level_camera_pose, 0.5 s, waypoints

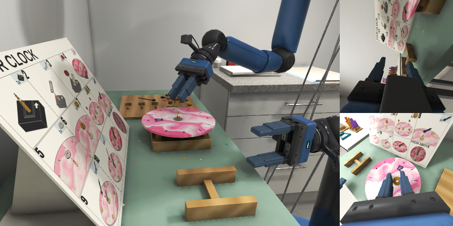R 24 193 639, -51 60 -61, -77 0 64, 22. L 182 237 430, -94 0 -33, 0 100 0, 60. Base. Camera 1157, 0 36 93, 100 -1 0
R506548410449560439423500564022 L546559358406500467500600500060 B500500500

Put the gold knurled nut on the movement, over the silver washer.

R507550407449560438423500563000
